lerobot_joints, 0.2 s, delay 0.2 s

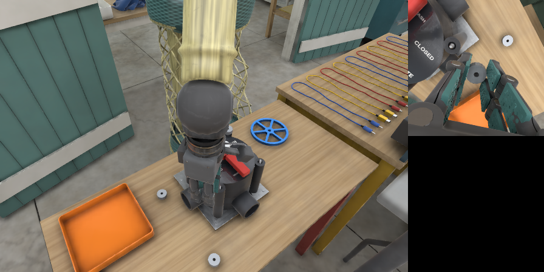R joints 136 31 -36 96 12 -33 -77, 564 -744 181, 0 0 -100, 35 -94 0, 24. Torso joints 712. Camera 749 -975 645, -45 55 -71, 77 63 0
{"j1.pos": 136.3, "j2.pos": 30.7, "j3.pos": -36.4, "j4.pos": 95.9, "j5.pos": 12.3, "j6.pos": -33.4, "j7.pos": -76.5, "grip.pos": 22, "t1.pos": 711.5}

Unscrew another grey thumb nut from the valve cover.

{"j1.pos": 129.5, "j2.pos": 33.6, "j3.pos": -35.7, "j4.pos": 90.8, "j5.pos": 18.2, "j6.pos": -32.9, "j7.pos": -66.6, "grip.pos": 15, "t1.pos": 711.0}
